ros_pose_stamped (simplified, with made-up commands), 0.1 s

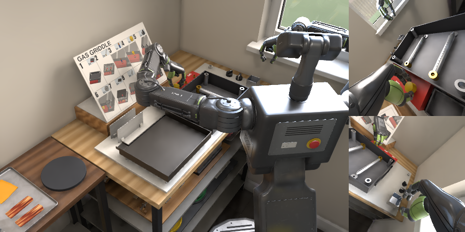R 554 -116 1082, 0 0 -100, 70 71 0, 22, tips 15 28 124, 23 65 126, 7 66 125, -10 40 66, -21 39 59. L 543 322 974, 3 0 -100, -28 96 -1, 23, tips 15 -27 124, 24 -65 126, 6 -64 125, -10 -43 56, -22 -42 51. Base. Camera -820 523 1929, 76 -11 -64, -12 -99 2
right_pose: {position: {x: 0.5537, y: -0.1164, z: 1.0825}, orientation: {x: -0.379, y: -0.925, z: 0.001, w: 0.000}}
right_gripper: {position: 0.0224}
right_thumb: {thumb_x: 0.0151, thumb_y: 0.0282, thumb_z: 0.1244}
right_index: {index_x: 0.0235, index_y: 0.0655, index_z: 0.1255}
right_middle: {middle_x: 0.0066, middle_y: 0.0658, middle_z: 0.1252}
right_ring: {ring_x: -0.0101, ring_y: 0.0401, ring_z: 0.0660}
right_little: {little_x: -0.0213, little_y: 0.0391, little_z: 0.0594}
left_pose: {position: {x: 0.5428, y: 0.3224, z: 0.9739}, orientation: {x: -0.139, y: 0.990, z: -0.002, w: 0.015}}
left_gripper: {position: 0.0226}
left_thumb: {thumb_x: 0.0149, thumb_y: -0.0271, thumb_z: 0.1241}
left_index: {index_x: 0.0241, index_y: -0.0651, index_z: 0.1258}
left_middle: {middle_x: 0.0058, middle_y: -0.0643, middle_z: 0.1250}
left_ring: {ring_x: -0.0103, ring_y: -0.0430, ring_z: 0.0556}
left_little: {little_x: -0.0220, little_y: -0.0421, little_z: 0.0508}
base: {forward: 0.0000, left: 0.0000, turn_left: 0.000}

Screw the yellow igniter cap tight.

right_pose: {position: {x: 0.5527, y: -0.1163, z: 1.0831}, orientation: {x: -0.379, y: -0.925, z: 0.000, w: 0.000}}
right_gripper: {position: 0.0222}
right_thumb: {thumb_x: 0.0151, thumb_y: 0.0284, thumb_z: 0.1244}
right_index: {index_x: 0.0235, index_y: 0.0654, index_z: 0.1255}
right_middle: {middle_x: 0.0066, middle_y: 0.0657, middle_z: 0.1251}
right_ring: {ring_x: -0.0102, ring_y: 0.0402, ring_z: 0.0657}
right_little: {little_x: -0.0209, little_y: 0.0391, little_z: 0.0593}
left_pose: {position: {x: 0.5412, y: 0.3230, z: 0.9748}, orientation: {x: -0.140, y: 0.990, z: -0.001, w: 0.013}}
left_gripper: {position: 0.0076}
left_thumb: {thumb_x: 0.0159, thumb_y: -0.0391, thumb_z: 0.1211}
left_index: {index_x: 0.0230, index_y: -0.0556, index_z: 0.1236}
left_middle: {middle_x: 0.0058, middle_y: -0.0574, middle_z: 0.1223}
left_ring: {ring_x: -0.0106, ring_y: -0.0435, ring_z: 0.0555}
left_little: {little_x: -0.0217, little_y: -0.0422, little_z: 0.0506}
base: {forward: 0.0000, left: 0.0001, turn_left: 0.000}
